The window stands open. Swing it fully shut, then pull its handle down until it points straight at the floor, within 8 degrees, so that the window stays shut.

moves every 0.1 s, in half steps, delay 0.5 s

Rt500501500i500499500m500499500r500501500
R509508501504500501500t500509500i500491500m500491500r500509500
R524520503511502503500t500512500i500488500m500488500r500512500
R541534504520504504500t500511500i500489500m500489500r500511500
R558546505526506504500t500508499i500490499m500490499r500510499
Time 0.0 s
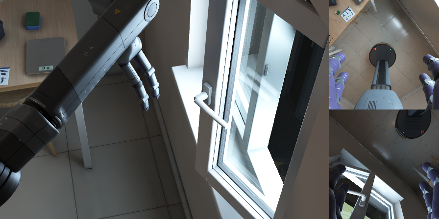C549 R471731468500600500415500553151t522413676i522587676m478587676r478413676e420694380 L371715543500600500585500447151t522588676i522412676m478412676r478588676e268672557

R569558506530508501500t500505500i500489500m500489500r500511500
R573566505532510494500t500505500i500489500m500489500r500511500
R566564505532512488500t500506500i500488500m500488500r500512500
R556556504530514482500t500508500i500489500m500489500r500511500
R546550500527514479500t500508500i500489500m500489500r500511500
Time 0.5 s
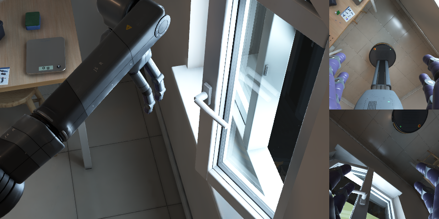C549 R477736469498599511416493554130t522425676i522574676m478574676r478426676e422698378 L371715544500600500585500447151t522588676i522412676m478412676r478588676e268672557

R539544498526514477500t500508500i500488500m500488500r500512500
R535538498524516476500t500509500i500488500m500488500r500512500
R530534497523516474500t500509500i500488500m500488500r500512500
R524532497523514472500t500509500i500488500m500488500r500512500
R520528496523514472500t500509500i500488500m500488500r500512500
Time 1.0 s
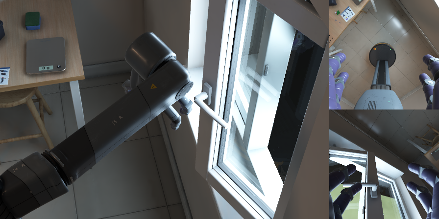C549 R496753471509592538421483559102t522436676i522557676m478557676r478443676e420708371 L372715543500600500585500447151t522588676i522412676m478412676r478588676e268672557

R515524495523514472500t500512500i500488500m500488500r500512500
R511520495523512472500t500512500i500488500m500488500r500512500
R509518495523510472500t500512500i500487500m500487500r500513500
R511518496523510472500t500512500i500488500m500488500r500512500
R510518497523512472500t500512500i500494500m500494500r500506500
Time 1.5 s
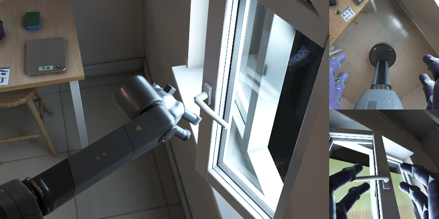C549 R506763471534577553425488565071t522449676i522540676m478540676r478460676e409711362 L372715543500600500585500447151t522588676i522412676m478412676r478588676e268672557

R510518497523510472500t500512500i500495500m500495500r500505500
R508516498522510470500t500505499i500498499m500498499r500502499
R506516498520510471500t500508497i500485495m500485495r500515495
R505516496520508471500t500504500i500499500m500499500r500501500e501518496
R506514498520508471500i500502501m500502501e510524499
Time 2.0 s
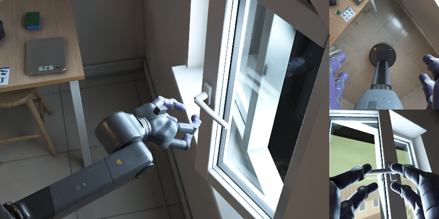C549 R510768471557553562430492571034t522468676i522522676m478522676r478478676e399716355 L371715543500600500585500447151t522588676i522412676m478412676r478588676e268672557

R504512499518508471500t500501501e518518505
R505512496516508476500 L500500500
R504508499513506481500t500501500
R502504499508504485500
R501502497503502491500
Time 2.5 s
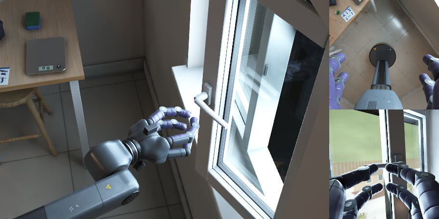C549 R513771470573522564435497576014t522480675i522514674m478514674r478486674e397722353 L371715543500600500585500447151t522588676i522412676m478412676r478588676e268672557

R500500500
hold
hold
R501500502
R512498511
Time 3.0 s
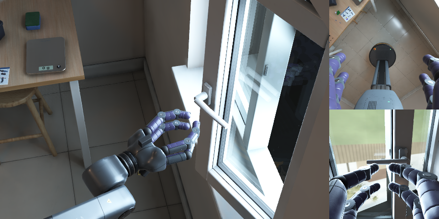C549 R514772470579501562438500579018t522481676i522518676m478518676r478482676e401726355 L372715543500600500585500447151t522588676i522412676m478412676r478588676e268672557

R525494521
R537490531
R542488535
R537492532502502499500
R529496527
R525498528500508500500
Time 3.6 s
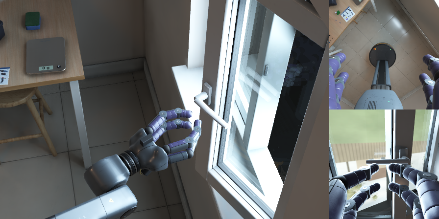C549 R516772471579500562438500579018t522481676i522518676m478518676r478482676e403727355 L371715543500600500585500447151t522588676i522412676m478412676r478588676e268672557

R527498532500516500500
R536500543500522500500
R547502550500526500500i500502501
R554502552500530500500
R555504550500530500500
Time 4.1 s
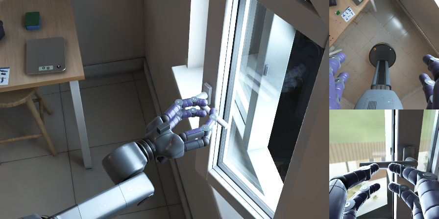C549 R526770479579500561439500579017t522481676i522518675m478518676r478482676e413729361 L372715543500600500585500447151t522588676i522412676m478412676r478588676e268672557

R550504541498526501500i500503501
R544500533498522501500
R534500523500520500500i500502501
R526500517500516500500
R519498513500510500500
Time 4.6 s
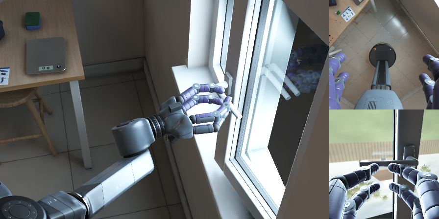C549 R537770491590500543457500590017t522481676i522517675m478518676r478482676e428732373 L371715543500600500585500447151t522588676i522412676m478412676r478588676e268672557

R514498510500506500500
R513500507500506500500
R510500505
R508500504500504500500i500500501
R509500503500506500500
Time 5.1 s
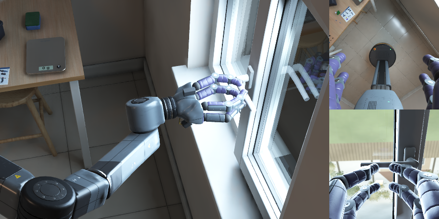C549 R548770497596500527473500596019t522481676i522519676m478518676r478482676e440737387 L371715543500600500585500447151t522588676i522412676m478412676r478588676e268672557

R510500505i500499500
R510500505500504500500
hold
R510500499
Ri500503501
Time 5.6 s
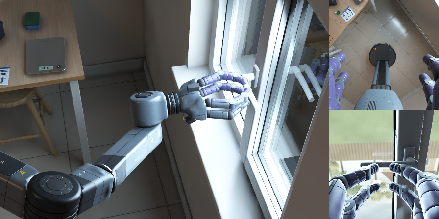C549 R551770499597500522478500597019t522481676i522520677m478518676r478482676e442738392 L371715543500600500585500447151t522588676i522412676m478412676r478588676e268672557

hold
Rt500498500i500506502m500502500r500497500
R507508496501500497500i500506502
R509518495501498497500i500506502m500502500r500498500
R516524499500498500500i500506502
R526524502i500506502
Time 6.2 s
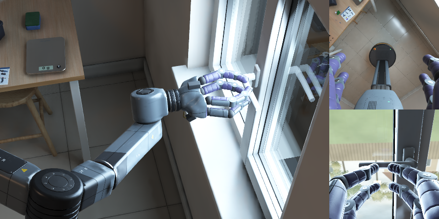C549 R551770500598501521479500598017t522481676i522517675m478518676r478482676e444739394 L371715543500600500585500447151t522588676i522412676m478412676r478588676e268672557

R536520508504500501500
R535518510507500502500
R523518506511500503500i500499500
R509522503516500503500i500497499
R503530501514498504500
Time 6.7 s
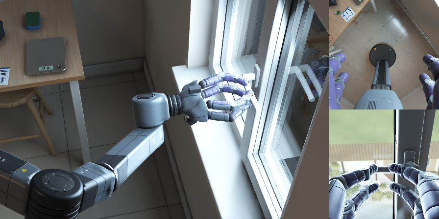C549 R552773499598500522478500598022t522479676i522520675m478520676r478480676e444739394 L371715543500600500585500447151t522588676i522412676m478412676r478588676e268672557

R505542503512498505500
R507554508521498508500
R508562512533498513500i500499500r500498500
R507560517538498513500r500498500
R505556522540498515500r500497501
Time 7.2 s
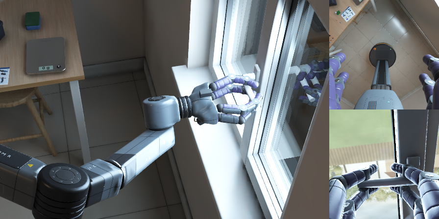C549 R559776501598499521479490597024t522479676i522522676m478520676r478480676e446741399 L370715543500600500585500447151t522588676i522412676m478412676r478588676e268672557

R504552526542496514500r500496501
R504552528541496512500r500495501
R504550532541496512500r500495501
R502550539542494514500r500494502e508508525
R500546542542494514500e508506527
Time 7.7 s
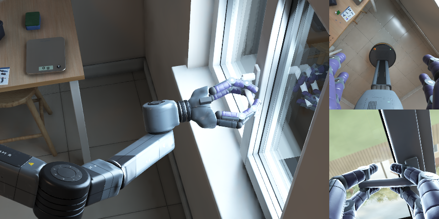C549 R558781501598498521480468592022t522479676i522521676m478520676r478482675e447743401 L370715543501600500585500447151t522588676i522412676m478412676r478588676e268672557

R501542544541494512500r500494502
R500540546543494512500r500495502
R498538549543494512500
R500536552543494512500r500495502
R498532555543494512500
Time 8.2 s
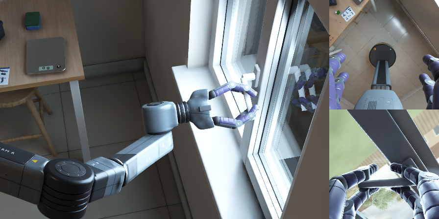C549 R558787504598499520484436575022t522479676i522521676m478520676r478481675e448745405 L370715542501600500585500447151t522588676i522412676m478412676r478588676e268672557

R498526555543494512500
R497524558543494512500r500496502
R497520559545494509500
R497516559545494509500
R496510560545494509500
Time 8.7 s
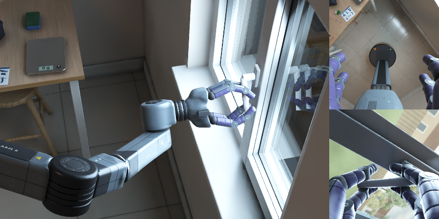C549 R557790509598499520490413549022t522479676i522521676m478520676r478479676e449747410 L370715542501600500585500447151t522588676i522412676m478412676r478588676e268672557

R496506560544494507500
R498504555535496506500
R499502551526496502500
R501502544521496500500r500497502
R502502541517494501500
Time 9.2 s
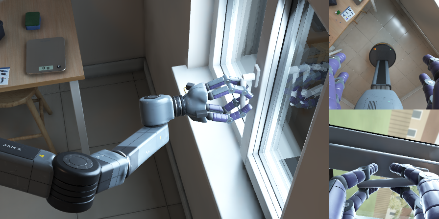C549 R555793515598501520498401516022t522479676i522521676m478520676r478479676e450750414 L370715542500600500585500447151t522588676i522412676m478412676r478588676e268672557

hold
Rr500497501
hold
hold
R504500526505496496500t500491500i500508500m500509500r500487501
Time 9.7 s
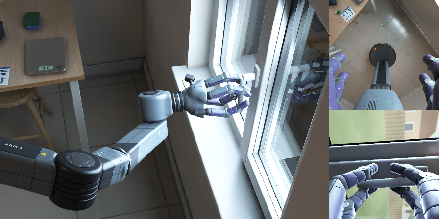C549 R555793518598501520502400496022t522479676i522521676m478520676r478479676e450751416 L371715542500600500585500447151t522588676i522412676m478412676r478588676e268672557

R507500515501496496500t500486500i500514500m500514500r500479501
R504502505496498495500r500478500
R495504497494498495500r500478500
R470506491r500483500
R446502481
R423498476m500501500r500496500
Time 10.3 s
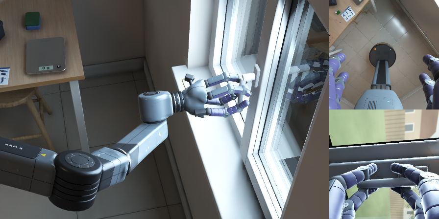C549 R555792518598501521502400496030t522475676i522524676m478524676r478477676e450751416 L371715542500600500585500447151t522588676i522412676m478412676r478588676e268672557

R412496473r500505500
R416498478r500510500
R433500485r500511500
R463502495
R488502502r500504500
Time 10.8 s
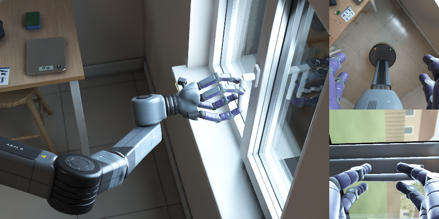C549 R548793516597500523500400500050t522465676i522535676m478534676r478453676e449749411 L372715544500600500585500447151t522588676i522412676m478412676r478588676e268672557

R497502505
hold
R497498499
hold
hold
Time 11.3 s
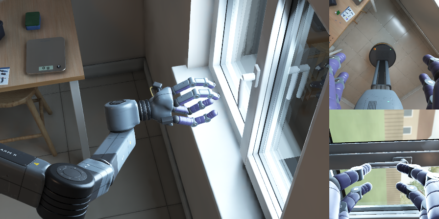C549 R531793512597500523500400499050t522465676i522535676m478535676r478464676e447746403 L371715543500600500585500447151t522588676i522412676m478412676r478588676e268672557

hold
hold
hold
hold
hold
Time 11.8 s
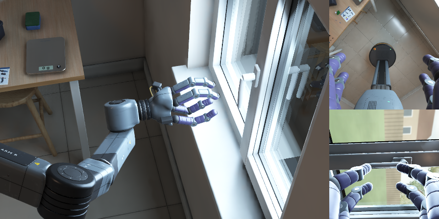C549 R531793512597500522500400499050t522465676i522535676m478535676r478465676e447746403 L371715543500600500585500447151t522588676i522412676m478412676r478588676e268672557

hold
hold
hold
hold
hold
hold
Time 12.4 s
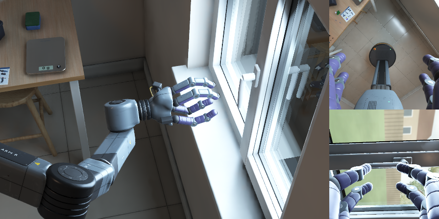C549 R531793512597500522500400499050t522465676i522535676m478535676r478465676e447746403 L371715543500600500585500447151t522588676i522412676m478412676r478588676e268672557

hold
hold
hold
hold
hold
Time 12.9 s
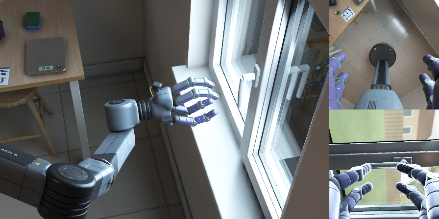C549 R531793512597500522500400499050t522465676i522535676m478535676r478465676e447746403 L371715543500600500585500447151t522588676i522412676m478412676r478588676e268672557

done
